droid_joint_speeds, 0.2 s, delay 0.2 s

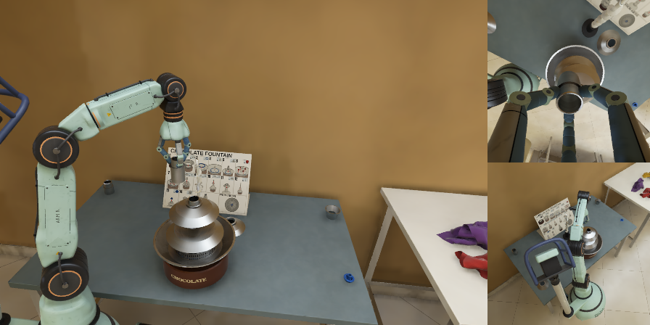R joints 56 -5 72 12 104 37, 280 -258 436, 1 0 -100, 1 -100 0, 34, tips 0 -24 146, 22 13 146, -22 13 146. Torso joints 58. Base. Camera -596 -556 913, 88 7 -47, 10 -99 4

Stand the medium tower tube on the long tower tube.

[0.20, 0.06, 0.20, 0.01, -0.21, -0.25, 0.87, 0.000, 0.000, 0.000, 0.000, 0.000, 0.000, 0.000, 0.000, 0.000, 0.000, 0.000, 0.000, 0.00]
